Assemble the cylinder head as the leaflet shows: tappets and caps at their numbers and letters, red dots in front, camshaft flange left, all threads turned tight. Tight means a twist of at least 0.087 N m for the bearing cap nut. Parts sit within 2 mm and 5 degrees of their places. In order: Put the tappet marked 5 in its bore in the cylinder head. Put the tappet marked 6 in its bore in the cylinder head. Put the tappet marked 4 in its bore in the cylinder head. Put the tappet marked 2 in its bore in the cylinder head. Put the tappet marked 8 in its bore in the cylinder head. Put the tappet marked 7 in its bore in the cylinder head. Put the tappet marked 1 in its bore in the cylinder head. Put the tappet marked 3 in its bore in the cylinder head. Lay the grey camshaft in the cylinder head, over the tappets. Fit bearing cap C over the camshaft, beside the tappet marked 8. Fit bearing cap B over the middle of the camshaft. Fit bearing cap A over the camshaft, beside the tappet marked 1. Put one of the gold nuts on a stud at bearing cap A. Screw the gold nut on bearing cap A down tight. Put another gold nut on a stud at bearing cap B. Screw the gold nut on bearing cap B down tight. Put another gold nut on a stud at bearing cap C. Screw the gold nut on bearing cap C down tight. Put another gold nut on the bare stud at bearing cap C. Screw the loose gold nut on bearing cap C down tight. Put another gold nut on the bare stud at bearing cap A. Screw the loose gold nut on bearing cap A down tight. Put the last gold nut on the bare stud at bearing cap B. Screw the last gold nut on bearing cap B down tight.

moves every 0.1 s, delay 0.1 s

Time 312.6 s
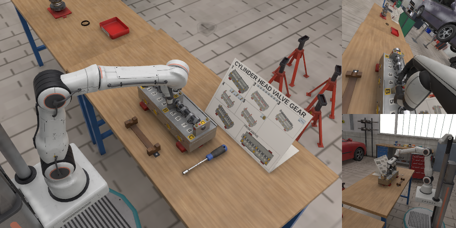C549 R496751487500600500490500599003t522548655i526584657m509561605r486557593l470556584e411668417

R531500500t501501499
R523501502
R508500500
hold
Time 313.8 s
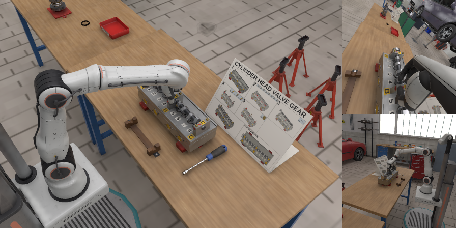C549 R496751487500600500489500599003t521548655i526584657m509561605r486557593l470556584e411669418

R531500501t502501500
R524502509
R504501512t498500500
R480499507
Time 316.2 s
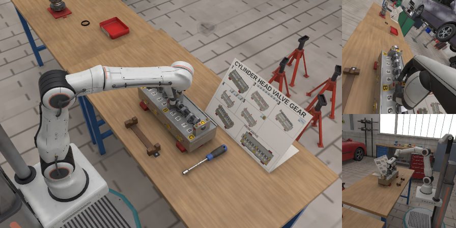C549 R501752487500600500490500599001t525550654i526584657m509561605r486557593l470556584e414669418

Rt500502500i500497500
Rt500504500i501495500
hold
Rt500499500i501495500
Rt500499500i500499500
Rt500505497i500495497m500500498r500500499l501500499
Rt501512495i501490494m500500495r500500496l501500496
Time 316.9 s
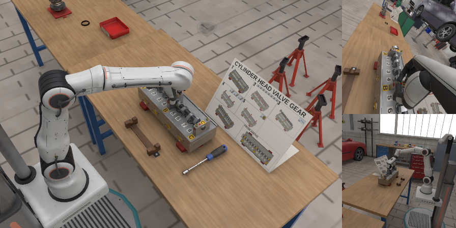C549 R501751487500600500490500599000t525551655i526579657m509561605r486557593l470556584e414669418

Rt502515493i503486492
Rm500500495r500500496l501501496
Rt502514493i503486492m500500495r499500496l501501496
Rr499500496
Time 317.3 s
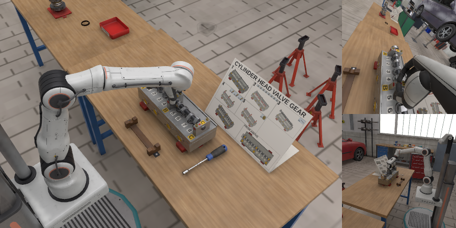C549 R501751487500600500490500599000t525553654i528578656m509562599r486557589l470556580e414669418

Rm500500496r500501496l500501497
Rm500500496r500501496l500501497
R499500500500501500500
R499500499500508500500i501486492m500500496r499501496l500501497
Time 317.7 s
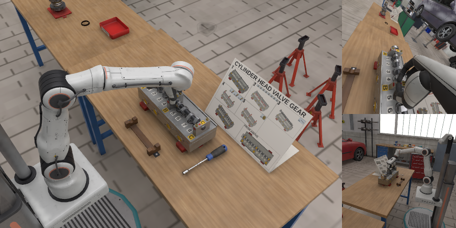C549 R501751487500600500490500600000t525553654i528578656m509562594r486558584l470558576e414669418

R499500499500515500500
R499501499500518500500t502514493m500501497r500502498l500501498
R499501499500518499500
R499501499500518499500m500502499r500502499l500501499
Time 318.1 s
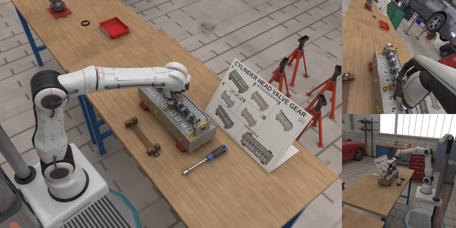C549 R501751487499600500512500599000t524553654i529578656m509562590r486559581l469559573e409668417

R499501499500518499500
R499501499500518499500
R499501499500518499500
R499501499500518499500
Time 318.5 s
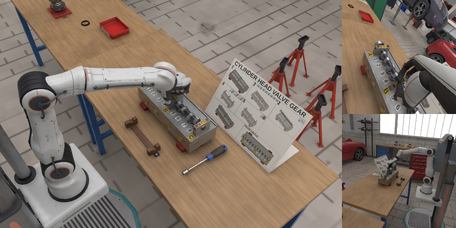C549 R501751486500600500539500592000t522553654i529579657m509564589r486560580l469560572e401667414

R499501499500518500500t507515493r499501499
R499501499500519500500
R499501499499519499500
R498501499499518499500
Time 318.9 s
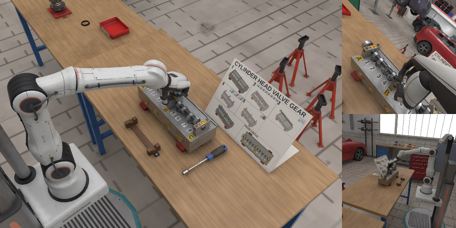C549 R501751486499600501563500578000t522553654i529579657m509564589r485561579l469560572e395666411

R498501499500518499500
R498502499500518499500
R498502499499518500500
R498502500499518500500
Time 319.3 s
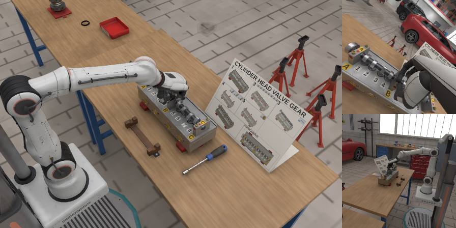C549 R500751486500600501582500558000t523554654i529579657m509564589r485561579l469560572e390666409

R499502500499518500500
R498502499499518500500
R499502499499517500500
R499502499500511500500t507514493
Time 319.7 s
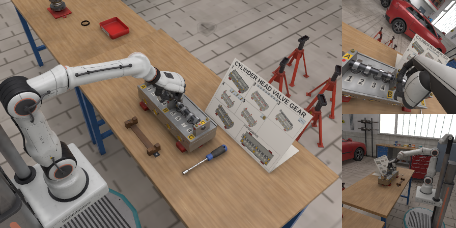C549 R500751486500600500594500533000t523554654i529579657m509564589r485561579l469560572e390666408

hold
hold
R499501499499500500500t506511495i500487493
Rt502504499i499496498
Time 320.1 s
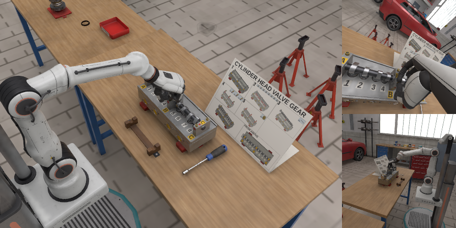C549 R500751486500600501596500528000t523554654i529579657m509564589r485561579l469560572e390666408

Rt500499500i500501500
R500500499t500498500
R500499499t500497500i501502500
R500496499t500499500i501500500
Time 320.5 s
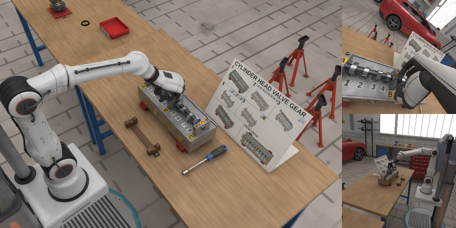C549 R500751486500600500596500527000t523553654i529580657m509564589r485561579l469560572e390666408

R499489499t500497500i500503500
R499480499t500492500i498509499m500499505r500499502l500499502
R496467497t500485503i497514500m500498510r500497509l501497507
R493458494t500483503i496517500m500497511r500499507l501498505
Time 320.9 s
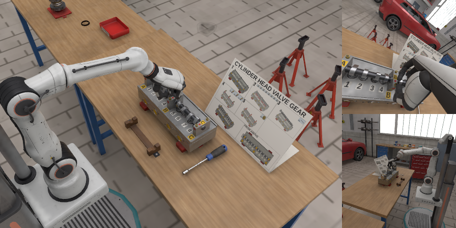C549 R500745485500600500596500527006t523547654i528586657m509563592r485560581l468559573e389666408

R489454491t496482510i495517508m500500509r500499504l501498507
R486457490t495488509i495513510m500500506r500500503l500500504
R487467491t499493507i497507508r500501504l500500502
R491478493t501498503m499500502r500501504l501500502
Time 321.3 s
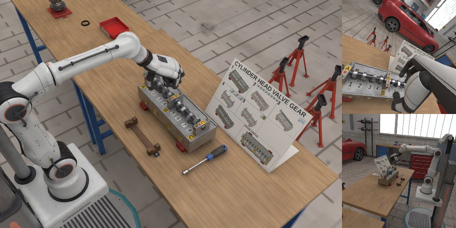C549 R494726482501600501596499527035t519527664i522606666m509562603r486558588l469557581e384667403

R496490497t502500501r500500503l501500502
R499497499m500500501
Rt501499500r500499502l501499502
hold
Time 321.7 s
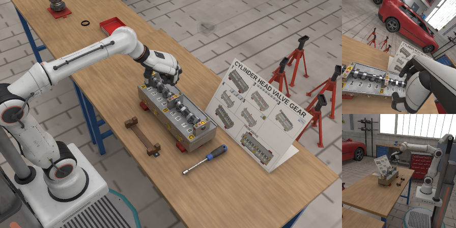C549 R493722480500600500596500527036t521527666i522607667m509562605r486559592l469557583e382667402

Rr500499502
Rr500499501
hold
hold
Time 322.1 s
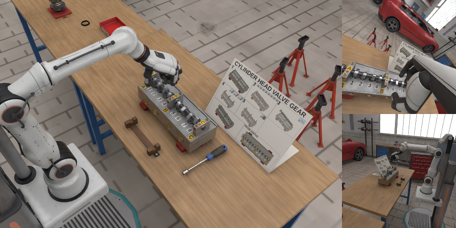C549 R493722480500600500596500527037t522526666i522607667m509561605r486558594l470556584e382667402

hold
hold
hold
hold
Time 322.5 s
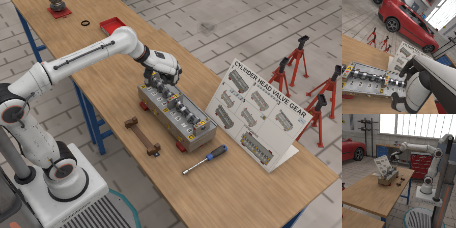C549 R493722480500600500596500527037t522526666i522607667m509561605r486557594l470556584e382667402

done
